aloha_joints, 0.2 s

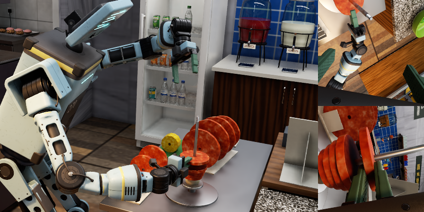R joints 54 32 -34 79 131 -42 0, 606 -133 165, 44 90 0, 1 0 100, 12. L joints 129 14 -70 73 -78 81 -75, 565 -41 489, 18 -54 -82, 60 -60 53, 110. Torso joints 422. Base. Camera 641 -1656 869, -10 95 -30, 99 12 5
[2.248, 0.245, -1.229, 1.281, -1.363, 1.410, -1.307, 1.00, 0.936, 0.557, -0.596, 1.379, 2.287, -0.737, -0.003, 0.11, 0.422, 0.000, 0.000, 0.000]

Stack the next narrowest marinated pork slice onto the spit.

[2.245, 0.245, -1.229, 1.282, -1.363, 1.409, -1.307, 1.00, 0.929, 0.544, -0.589, 1.358, 2.279, -0.750, -0.018, 0.25, 0.423, 0.000, 0.000, 0.000]
